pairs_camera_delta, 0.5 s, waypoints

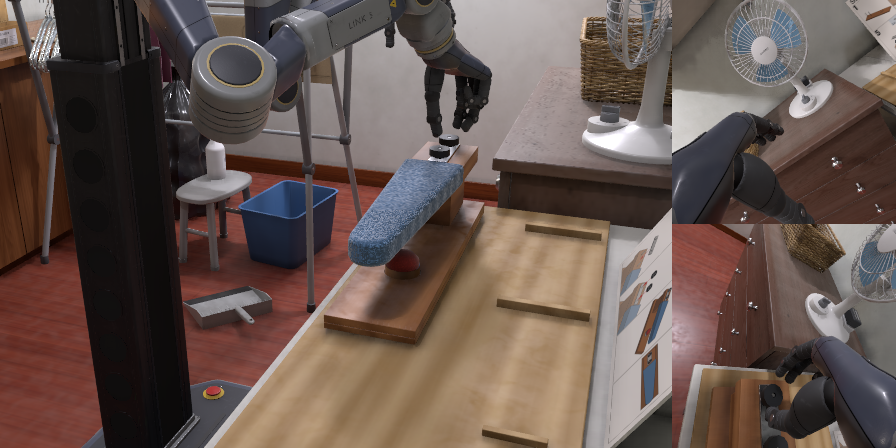R 171 -150 1163, 1 92 38, 76 -26 59, 38, tips 15 20 125, 23 73 125, 6 73 125, -10 40 66, -21 39 60. L 154 -359 1451, 33 91 26, -88 19 45, 96, tips 15 12 123, 21 -106 124, 4 -106 125, -13 -107 122, -28 -104 102. Base. Camera 477, -1 -92 -39

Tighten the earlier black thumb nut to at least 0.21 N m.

R: position x=+0 y=+16 z=+6 rotation rx=+0.0 ry=+0.1 rz=+0.0 grip=+1 thumb thumb_x=+0 thumb_y=-1 thumb_z=+0 index index_x=+0 index_y=+0 index_z=+0 middle middle_x=+0 middle_y=+0 middle_z=+0 ring ring_x=+0 ring_y=+1 ring_z=-1 little little_x=+0 little_y=+0 little_z=+0 | L: position x=+0 y=+0 z=+0 rotation rx=+0.0 ry=+0.0 rz=-0.1 | base forward=+0 left=+0 turn_left=+0.0
